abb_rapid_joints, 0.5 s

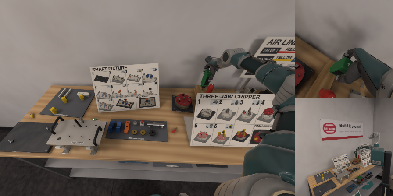R joints 92 71 -105 56 93 -42 7, 590 -619 191, 0 -1 -100, 93 -36 0, 61, tips 15 9 124, 24 84 126, 6 84 126, -10 42 61, -22 40 55. Torso joints 825. Base. Head -20 47. Camera 128 -34 666, 64 -23 -73, -34 -94 0
MoveAbsJ [91.8,71.3,-104.9,55.8,92.9,-42.2,7.1], vmax, fine, tool0;
g_MoveTo 60.5;
Set_thumb [15.1,8.5,124.5];
Set_index [23.6,83.9,125.5];
Set_middle [5.8,84.2,125.6];
Set_ring [-9.8,41.7,60.5];
Set_little [-21.5,40.0,55.3];
Set_torso [825.5];
Set_base [0.0,0.0,0.0];
Set_head [-20.0,47.0];

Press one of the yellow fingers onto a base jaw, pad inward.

MoveAbsJ [93.3,71.6,-104.2,56.2,92.0,-44.1,7.2], vmax, fine, tool0;
g_MoveTo 60.8;
Set_thumb [15.1,8.8,124.5];
Set_index [23.6,84.3,125.5];
Set_middle [6.6,84.8,125.7];
Set_ring [-9.7,41.3,65.0];
Set_little [-20.4,38.6,58.7];
Set_base [0.0,0.1,0.0];
